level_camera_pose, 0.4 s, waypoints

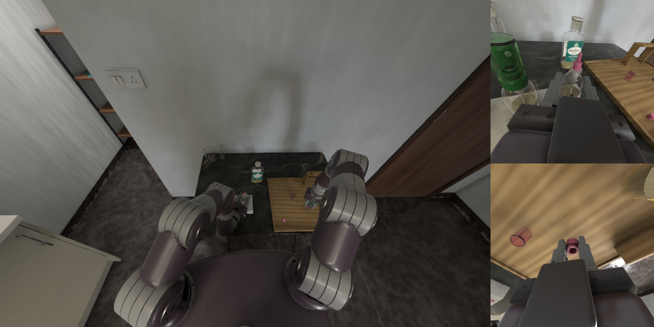R 357 837 426, 1 100 1, 89 0 -45, 25. L -3 795 452, 41 18 89, 91 0 -42, 39. Base. Head -6 49. Camera 888, 0 75 66, 100 0 0
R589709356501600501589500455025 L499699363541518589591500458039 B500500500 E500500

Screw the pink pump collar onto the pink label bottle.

R574697358501600501600499496015 L499699363541518589591500458028
